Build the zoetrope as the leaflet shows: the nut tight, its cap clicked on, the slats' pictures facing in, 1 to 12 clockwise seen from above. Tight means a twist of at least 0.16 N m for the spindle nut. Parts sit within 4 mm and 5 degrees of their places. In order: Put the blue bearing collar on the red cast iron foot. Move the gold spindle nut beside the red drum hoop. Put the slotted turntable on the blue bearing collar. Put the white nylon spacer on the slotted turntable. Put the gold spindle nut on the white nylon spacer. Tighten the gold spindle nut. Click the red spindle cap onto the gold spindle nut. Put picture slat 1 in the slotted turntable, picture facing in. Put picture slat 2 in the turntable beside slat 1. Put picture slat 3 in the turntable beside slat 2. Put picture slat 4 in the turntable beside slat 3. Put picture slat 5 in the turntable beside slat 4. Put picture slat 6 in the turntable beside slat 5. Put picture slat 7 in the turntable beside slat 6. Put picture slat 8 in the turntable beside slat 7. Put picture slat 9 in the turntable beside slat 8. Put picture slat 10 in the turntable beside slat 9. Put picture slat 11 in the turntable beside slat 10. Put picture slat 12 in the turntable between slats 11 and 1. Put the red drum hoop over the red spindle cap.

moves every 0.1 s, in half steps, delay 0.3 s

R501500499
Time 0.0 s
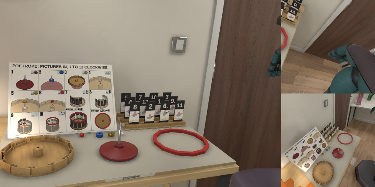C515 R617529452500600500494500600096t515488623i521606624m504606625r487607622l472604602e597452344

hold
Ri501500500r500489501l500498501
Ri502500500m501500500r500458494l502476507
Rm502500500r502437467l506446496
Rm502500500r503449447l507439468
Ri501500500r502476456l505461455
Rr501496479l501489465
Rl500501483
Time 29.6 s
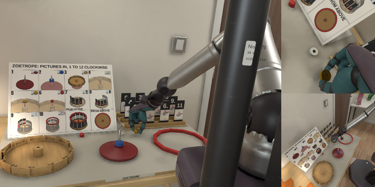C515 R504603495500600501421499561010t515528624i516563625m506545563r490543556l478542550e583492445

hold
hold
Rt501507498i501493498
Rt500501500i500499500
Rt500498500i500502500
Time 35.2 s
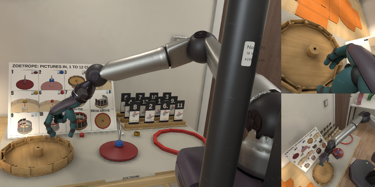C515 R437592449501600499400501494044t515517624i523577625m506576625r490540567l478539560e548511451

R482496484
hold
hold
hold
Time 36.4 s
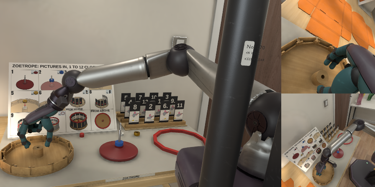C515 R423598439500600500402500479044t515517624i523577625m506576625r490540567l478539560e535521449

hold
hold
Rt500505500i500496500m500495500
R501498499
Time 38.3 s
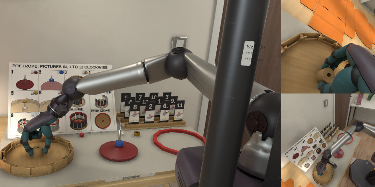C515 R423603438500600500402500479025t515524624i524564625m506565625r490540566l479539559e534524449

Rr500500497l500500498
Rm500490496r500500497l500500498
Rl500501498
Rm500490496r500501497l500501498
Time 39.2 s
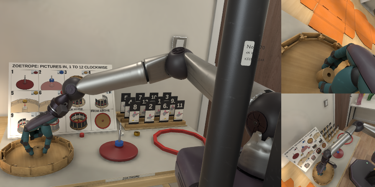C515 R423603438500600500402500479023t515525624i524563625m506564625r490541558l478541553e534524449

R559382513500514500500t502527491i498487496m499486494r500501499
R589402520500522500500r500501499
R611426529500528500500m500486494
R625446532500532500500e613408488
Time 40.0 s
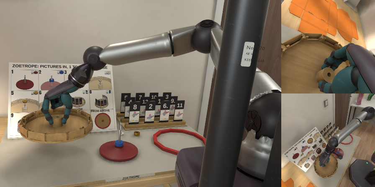C515 R441576443499600500400499495022t516526624i524562625m505564625r490543556l478542551e555500448

R635464534500536500500e606428440
R634472536500536500500
R632486534500534500500
R611508529499528499500
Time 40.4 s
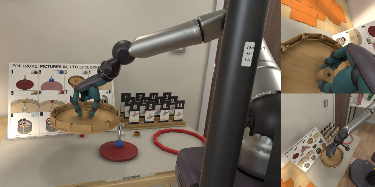C515 R463570450499600500401499515022t516526624i524562625m505564625r490543556l478542551e574486442

R576532519499518499500
R539538509
R516528502
R504512499501502499500
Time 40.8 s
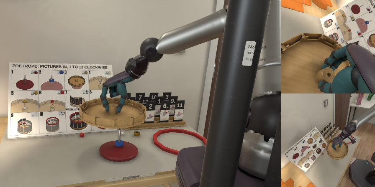C515 R484567456499600500406499534022t516526624i524562625m505564625r490543556l478542551e589476431

hold
Rt501527491
hold
hold
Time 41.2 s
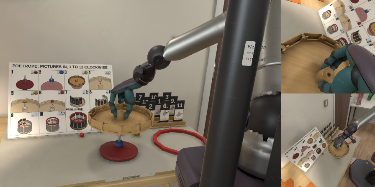C515 R489573457500600500407500538022t516526624i524562625m505564625r490543556l478542551e589475429

hold
R501496499499500501500
R500496497498500504500
R501500499497500506500
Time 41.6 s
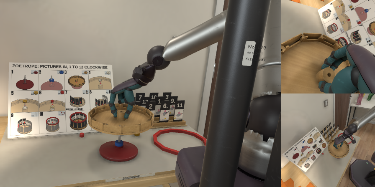C515 R489573457500600500407500538022t515526624i524562625m505564625r490543556l478542551e589475429

R502504496
R503508497
R501510499
R501510499
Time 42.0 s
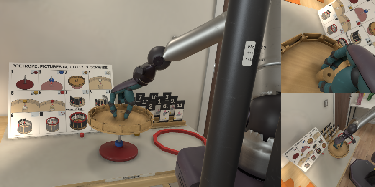C515 R489573457498600499407499538022t515526624i524562625m505564625r490543556l478542551e589475430

R501512499
R503512497
R503512497e497508508
R503510497e497508508
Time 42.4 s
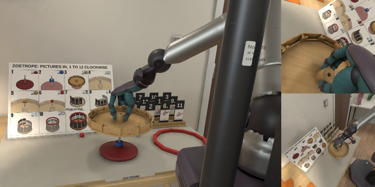C515 R489575457498600499407498538022t515526624i524562625m505564625r490543556l478542551e589476431

R501510499e496506507
R501510499
R501510499
R503510497
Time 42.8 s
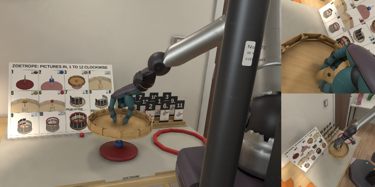C515 R489577457498600499407498538022t515526624i524562625m505564625r490543556l478542551e588476432

R503512497t501527491i497488495m500485493
R503512497
R501510499
R501510499
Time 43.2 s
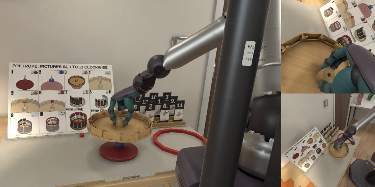C515 R489579457498600499407498538022t515526624i524562625m505564625r490543556l478542551e587477432

R501512499
R501510499
hold
hold
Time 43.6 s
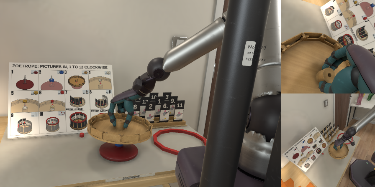C515 R489582457498600499407498538022t515526624i523562625m506564625r490543556l478542551e585477432

hold
R503510500
R503524500
R503536500501500499500
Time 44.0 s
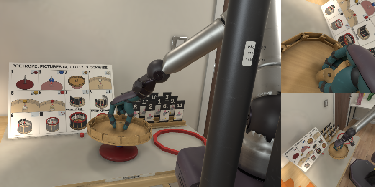C515 R489583457498600499407498538022t515526624i523562625m506564625r490543556l478542551e584477433

R503540500
R503538500
R503530500
R503518500
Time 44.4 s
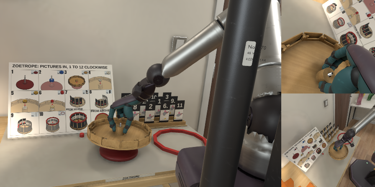C515 R489588457498600499407499538022t515526624i523562625m506564625r490543556l478542551e578476433

hold
hold
hold
hold
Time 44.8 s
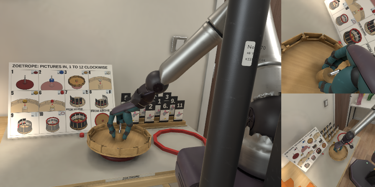C515 R489592457498600499407499538022t515526624i523562625m506564625r490543556l478542551e573475432

R503500500t500514496i499494498m500492497
Rt500501500i500499500m500499500
Rt500498500i500502500m500502500
Rt500496500i500504500m500504500
Rt500491500i500511500m500511500r500499502l500499501
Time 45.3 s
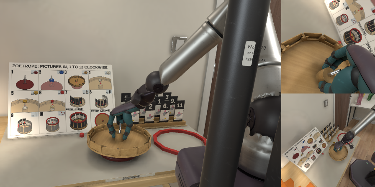C515 R489592457498600499407499538023t515525624i523563625m506564625r490543556l478542551e572475432

Rt499491500i500513500m500512500r500497503l501497503
Rt500495500i500510500m500508500r500498506l501498506
Rt499500500i500503500r500499504l500499503
Rt500502500l500500502
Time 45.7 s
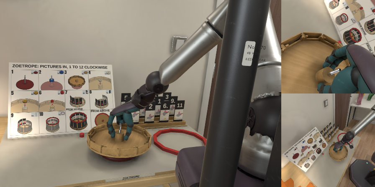C515 R489593457498600499407499538037t515519624i523571625m506571625r490542557l478542551e572475431

R503498497r500500502l500500502
hold
Rr500500502
Rr500500502l500500502
Rr500500502
Rr500500502
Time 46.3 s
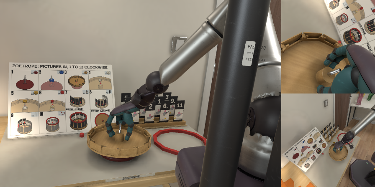C515 R489592457498600499407499538044t515517624i523576625m506577625r490540564l478540558e572475431

Rl501500501
R501496499r500500501
R501480499
R501456499
R503422500
R506396503500498500500e606518504
R511384517500492500500e616536511
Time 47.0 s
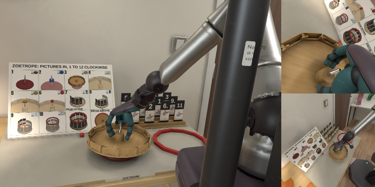C515 R489592457498600499407499538044t515517624i523576625m506577625r490540566l479540559e573475432

R520388536501482499500e617560524
R532418566501472499500
R536450587503462500500t500505500i500496500m500495500
R527480601504456499500
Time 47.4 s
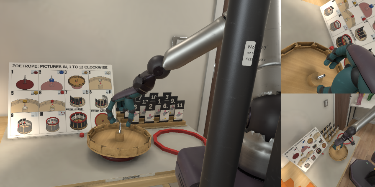C515 R489577458499600500407499537044t515517624i523576625m506577625r490540566l479540559e588477432

R509496605504454499500t500505500i500496500m501495500
R482506603504452499500t500503499i500499500m500499499
R462520597504454499500t501512497i500495499m500495498r500500498l500500498e439610569
R457550583506460500500t500504499i500499500m500498500r500500499l500499500e431602561
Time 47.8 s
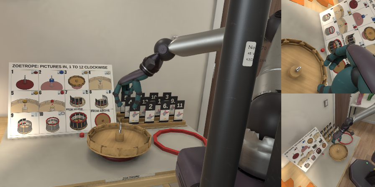C515 R494567471499600501402499519038t515520624i523573625m506573625r490540566l479540559e603494441

R463582563506470500500t501509498i500496499m500495499r500500498l500500498e434596549
R475608538504482499500t499494502i500501501m500502502r500500501l500500501e457584533
R487616518503490500500m500503501
R496604504r500500502
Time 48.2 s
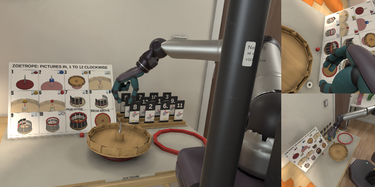C515 R490570488499600503400499493025t516529623i523569625m506569624r490540565l479539558e596512452

R501580501i500501500m500501500
R503548497
hold
hold
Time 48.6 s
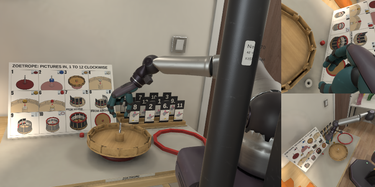C515 R486588493499600504401500485031t515524624i523570625m506571625r490540566l479539559e591525457

hold
hold
R508514500496502498500
R514528503492504497500
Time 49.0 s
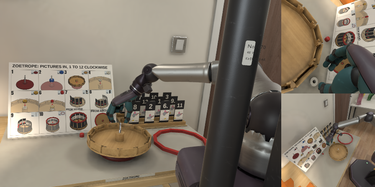C515 R486594493499600505401500485032t515523625i523571625m506571625r490540566l478539559e591528457

R514542503490504498500
R510548502
R504548499497500500500
R503544497
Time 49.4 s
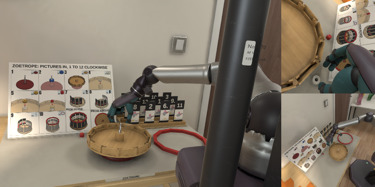C515 R487597493500600502401500486032t515523625i523571625m506571625r490540566l478539559e591529457

R503530497e499524501
hold
hold
R501500499
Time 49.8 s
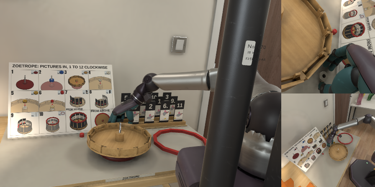C515 R488605493500600500401500486032t515523625i523571625m506571625r490540566l478539559e590534458

Rt501499500
Rt500506500i500495500m500495500
Rt500506500
Ri500495500m500495500
Rt500506500i500495500m500495500
Rt500506500i500495500m500495500
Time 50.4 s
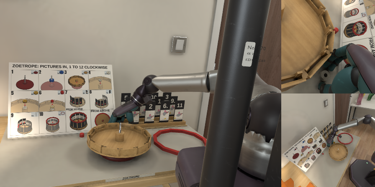C515 R488606493500600500401500486031t515524625i523570625m506570625r490540566l478539559e590535458

Ri500495500m500495500
Rt500507499i500495500m500495500
Rt500503499i500499500m500495500
Rt501508498i500498499m500498499
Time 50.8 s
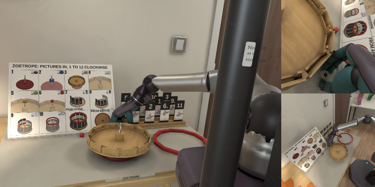C515 R488606493500600500401500486019t515529625i524563625m506563625r490540566l478539559e590535458

Rt501516495i499495498m500496497r500500497l500500498
Rt502523493i498491497m500493496l501500497
Rt502523492i498490496m499491495r500500497
Rt502521493i498489496m499491496r500500497l501501498
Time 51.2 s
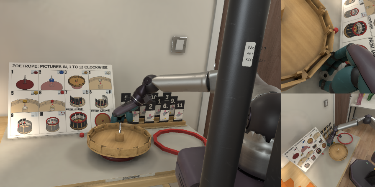C515 R488606493500600500401500486016t515530625i524561626m506560626r490540566l478539559e590535458

Rr500500497l501500498
Rr500500497l500500498
Rr500500497l500500498
hold
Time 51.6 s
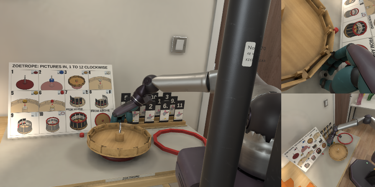C515 R488606493500600500401500486013t515532625i523561625m506560625r490540562l479540556e590535458

Rr500501497l500501498
R501496499
R501478499
R501450499r500501499l500501498
R501410499t501515496i499492498m500495498
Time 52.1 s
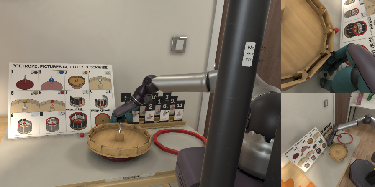C515 R488606493500600500401500486013t515532625i523561625m506559625r490540558l479540553e590535458

R502380496r499501499e504440493
R503364486500504500500r499501499e514428486
R502364470500512500500r499501499e520420481
R503388439500524500500
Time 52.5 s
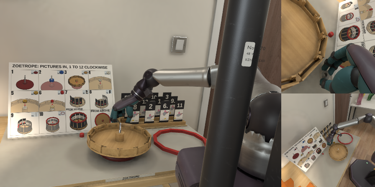C515 R488597493500600500401500486013t515532625i524561625m506560625r490541557l478542551e590531458

R503420411500536500500
R504458388500546500500
R506484378500550500500t502517494i499490496m500493497r500501500
R506500376499550501500t502519493i498489496m500492497e492354422
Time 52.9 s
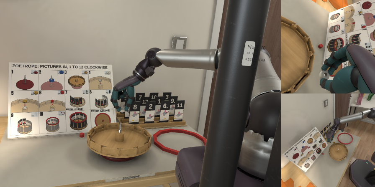C515 R488576488500600500400500494013t514532625i524561626m506560625r490542556l478542551e594518455

R506506378499548501500t503521492i498489496m500491496e465350412
R505512401499540501500e449374418
R503516428499528501500t503520493
R504514460499516501500
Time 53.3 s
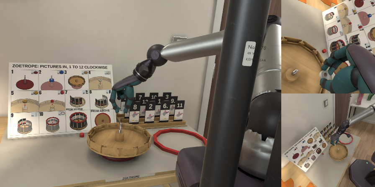C515 R489573468500600501402500522013t514533625i524561625m506560625r490543556l478542551e597495444

Rt502517495i498490497m500493497
Rt502514496i499491497m500494498
hold
hold
